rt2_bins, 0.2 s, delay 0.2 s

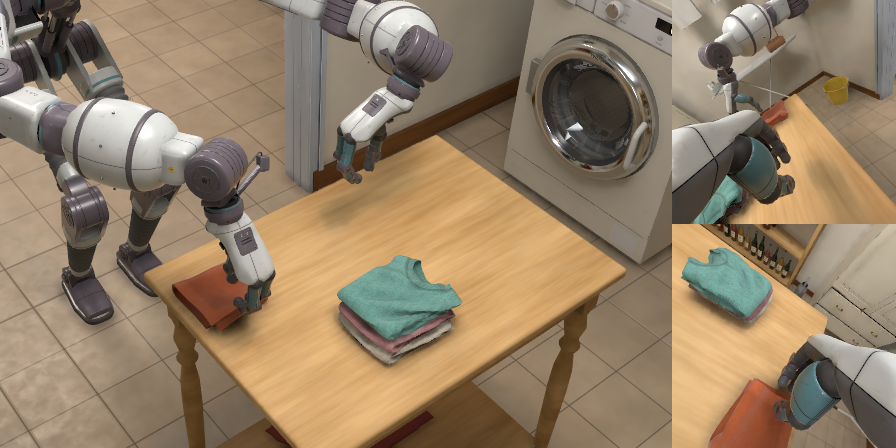R 967 -155 877, -35 -2 -94, 94 -2 -35, 24, tips 21 36 153, 30 80 154, 6 81 154. L 886 178 940, 0 0 -100, -1 100 0, 20, tips 21 -38 153, 30 -79 154, 6 -79 154. Base. Camera 1979 -773 2073, -58 47 -66, 61 79 3

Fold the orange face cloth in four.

0 119 127 137 128 105 129 203 128 128 128 128 128 128 128 128 128 128 128 128 128 128 128 211 128 128 128 128 128 128 128 128 128 128 128 128
